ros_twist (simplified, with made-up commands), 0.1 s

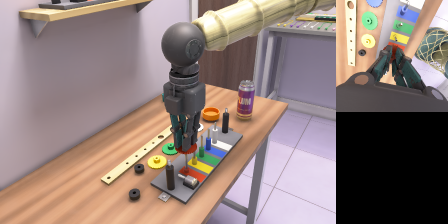R 648 92 117, 0 0 -100, -99 -15 0, 12. Camera 294 456 488, 65 -57 -50, -69 -72 -6

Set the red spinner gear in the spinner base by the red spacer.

twist: {linear: {x: 0.000, y: 0.002, z: -0.015}, angular: {x: 0.00, y: 0.00, z: 0.00}}
gripper: {position: 0.000}
